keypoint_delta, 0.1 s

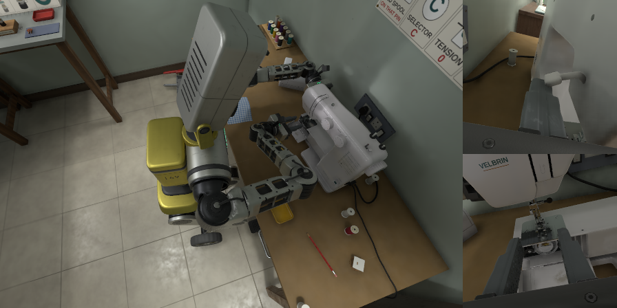R 296 808 568, 89 21 40, 41 0 -91, 38. L 432 766 631, 33 11 -94, -94 0 -34, 0. Base. Camera 923, 1 89 45, 100 -1 0

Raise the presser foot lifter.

R499500500501499500501499500 L486511518499500501499500501 B500500500
